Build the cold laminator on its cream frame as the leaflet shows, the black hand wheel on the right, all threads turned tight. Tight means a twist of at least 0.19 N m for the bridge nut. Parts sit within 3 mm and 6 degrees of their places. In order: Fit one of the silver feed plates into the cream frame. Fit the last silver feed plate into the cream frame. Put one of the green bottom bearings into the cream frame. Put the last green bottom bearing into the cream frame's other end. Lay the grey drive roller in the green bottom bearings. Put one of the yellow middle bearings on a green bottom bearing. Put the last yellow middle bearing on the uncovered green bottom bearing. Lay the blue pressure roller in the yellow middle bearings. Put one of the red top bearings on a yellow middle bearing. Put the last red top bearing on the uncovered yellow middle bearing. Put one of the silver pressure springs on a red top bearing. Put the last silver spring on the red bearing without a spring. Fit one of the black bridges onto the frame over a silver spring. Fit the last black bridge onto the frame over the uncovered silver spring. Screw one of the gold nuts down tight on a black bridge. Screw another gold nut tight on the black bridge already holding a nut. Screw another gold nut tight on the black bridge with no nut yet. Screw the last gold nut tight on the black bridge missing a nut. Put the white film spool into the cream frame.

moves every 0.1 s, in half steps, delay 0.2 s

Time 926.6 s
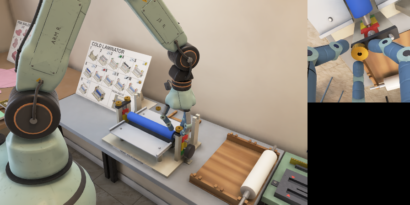C529 R520622424499600499599501513032t500476647i521512647m479512647e464495406

R500500500500380500500
R500500500500384502500
R500500500500382502500
R500500500500382500500
R500500500500382500500
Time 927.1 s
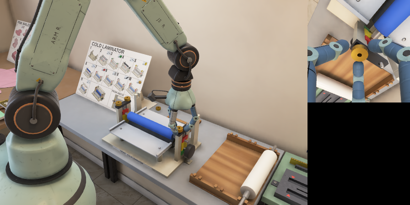C529 R520622424499600500521501598032t500476647i521512647m479512647e465495406

R500500500500380500500
R500500500500382500500
R500500500500382500500
R500500500500384500500
R500500500500380500500
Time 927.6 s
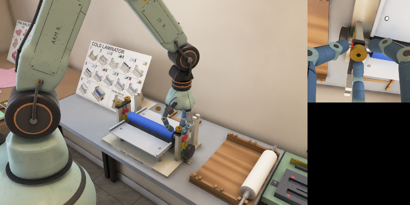C529 R520622424499600499429500570032t500476647i521512647m479512647e464495406

R500500500500390500500
R500500500500430500500
R500500500500476500500
hold
hold
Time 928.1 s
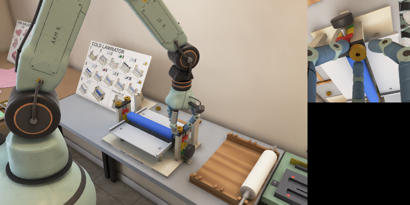C529 R520622424499600499400499491032t500476647i521512647m479512647e464495406

R500500500500504500500t500505500i495497500m505498500
R500500500500506500500
R500500500500508500500t500505500i495497500m505498500
R500500500500508500500t500505500i495497500m505497500
R500500500500506500500t500501500i495497500m505497500
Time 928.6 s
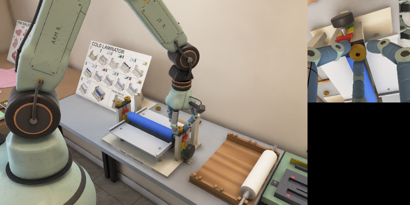C529 R520622424499600499400499495023t500480647i517509647m483510647e464495406

R500500500500514500500t500502499i498499499m502499499
R500500500500554500500t500507497i491495495m509495495
R500500500500596500500t500513494i484492491m515491491
R500500500500612500500t500516492i480490488m519487488
R500500498500618500500m518487488
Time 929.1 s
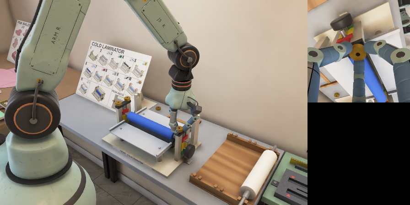C529 R520622424499600499403499524019t500482647i515508647m485510647e464495406

R500500498500620500500i482490489
R500498498500618500500
R500498498500616500500
R500498498500616500500
R500498498500620500500m517486488
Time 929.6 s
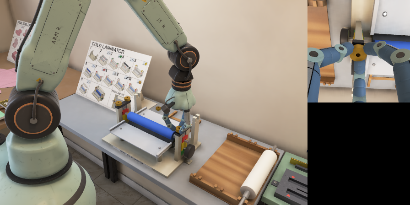C529 R520622424499600500489500599018t500483646i514509646m486510646e464495406

R500498498498620500500
R500498498498618500500
R500498496500618500500
R500498496500618500500m516485489
R498498496500618500500
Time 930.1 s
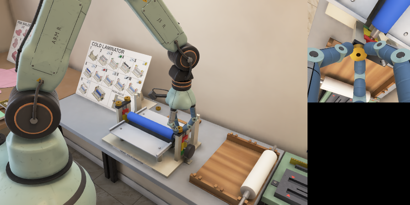C529 R521622425499600499578501563017t500483646i514508646m486510646e465495406

R498498496500618500500
R498498496500620500500
R498498498500618500500
R498498498500618500500
R498498498500620500500
